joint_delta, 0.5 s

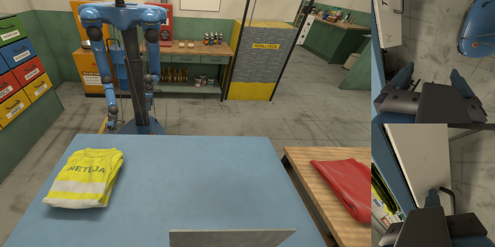R joints -21 6 71 -35 -30 135, 608 -84 729, 80 0 -60, -60 1 -80, 0. L joints -4 -13 131 -1 -106 -86, 378 196 867, 21 0 -98, -98 0 -21, 94. Torso joints 666. Base. Camera 1558 400 1690, -76 6 -65, 4 100 5

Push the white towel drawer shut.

R508523472497515498501 L500501498500500500500 B500500500
